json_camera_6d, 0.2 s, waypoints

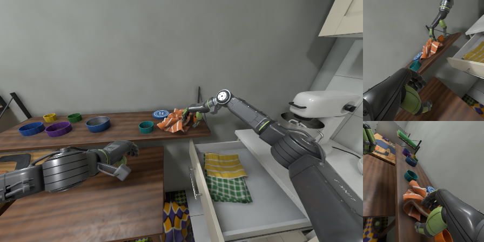R 43 9 654, -27 76 58, -86 -47 21, 44, tips 15 17 125, 21 77 126, 4 77 125, -13 77 122, -28 79 109. L -188 152 458, 6 66 75, -16 75 -64, 40, tips 15 -19 124, 21 -74 125, 4 -75 125, -13 -75 122, -28 -77 109. Base. Head -6 30. Camera 1456, 0 -86 -50
{"right": {"position": [0.043, 0.009, 0.654], "rotation": [-0.430, 0.447, -0.785, -0.860, -0.466, 0.206], "gripper": 0.044, "thumb": [0.015, 0.017, 0.125], "index": [0.021, 0.077, 0.126], "middle": [0.004, 0.077, 0.125], "ring": [-0.013, 0.077, 0.122], "little": [-0.028, 0.079, 0.109]}, "left": {"position": [-0.188, 0.152, 0.458], "rotation": [0.985, 0.082, -0.151, -0.160, 0.748, -0.644], "gripper": 0.040, "thumb": [0.015, -0.019, 0.124], "index": [0.021, -0.074, 0.125], "middle": [0.004, -0.075, 0.125], "ring": [-0.013, -0.075, 0.122], "little": [-0.028, -0.077, 0.109]}, "base": [0.000, 0.000, 0.000], "head": [-0.104, 0.524]}

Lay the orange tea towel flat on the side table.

{"right": {"position": [0.033, -0.012, 0.632], "rotation": [-0.514, 0.424, -0.746, -0.822, -0.492, 0.287], "gripper": 0.050, "thumb": [0.015, 0.014, 0.125], "index": [0.021, 0.079, 0.125], "middle": [0.004, 0.079, 0.125], "ring": [-0.013, 0.080, 0.122], "little": [-0.028, 0.082, 0.109]}, "left": {"position": [-0.188, 0.152, 0.458], "rotation": [0.985, 0.081, -0.150, -0.160, 0.748, -0.644], "gripper": 0.040, "thumb": [0.015, -0.019, 0.124], "index": [0.021, -0.075, 0.125], "middle": [0.004, -0.074, 0.125], "ring": [-0.013, -0.075, 0.121], "little": [-0.028, -0.077, 0.109]}, "base": [0.000, 0.000, 0.000], "head": [-0.105, 0.527]}
